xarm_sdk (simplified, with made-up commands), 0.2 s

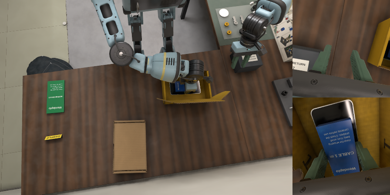R 456 91 34, 0 1 -100, 100 -10 0, 54. L 424 332 144, 43 -2 -90, -2 -100 1, 40. Base. Camera 747 -172 1008, -26 5 -96, 16 99 1
right.set_servo_cartesian([456.4, 91.1, 34.2, -180.0, -0.6, 84.5])
right.set_gripper_position(419)
left.set_servo_cartesian([424.1, 331.7, 143.5, 179.1, -25.3, -1.0])
left.set_gripper_position(306)
base.move(0.0, 0.0, 0.0)

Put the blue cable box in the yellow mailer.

right.set_servo_cartesian([456.4, 91.1, 31.2, -180.0, -0.6, 84.5])
right.set_gripper_position(408)
left.set_servo_cartesian([424.2, 331.7, 143.4, 179.1, -25.3, -0.8])
base.move(0.0, -0.1, 0.0)
